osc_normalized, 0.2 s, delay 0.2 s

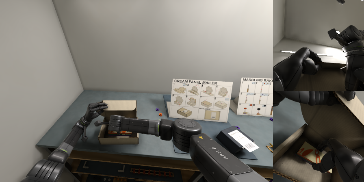R 505 113 43, 0 0 -100, 100 1 0, 45, tips 15 15 124, 23 76 125, 6 76 125, -10 43 56, -22 42 50. L 541 187 207, 42 -90 14, 18 -7 -98, 0, tips 14 -43 124, 23 -53 125, 7 -56 126, -10 -43 56, -22 -41 51. Base. Head 0 35. Camera 79 1 650, 82 0 -57, 0 -100 0

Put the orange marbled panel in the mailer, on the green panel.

[0.002, 0.000, -0.001, 0.000, 0.000, 0.000, 0.37, 0.000, 0.000, 0.000, 0.000, 0.000, 0.000, 0.000, 0.000, 0.000, 0.000, 0.000, 0.000, 0.000, 0.000, 0.000, -0.005, 0.005, 0.050, 0.002, 0.225, -0.003, 1.00, 0.004, 0.212, 0.122, 0.031, -0.129, 0.077, 0.016, -0.123, 0.076, 0.000, 0.000, 0.000, 0.000, 0.000, 0.000, 0.000, 0.000, 0.000, 0.000, 0.000]
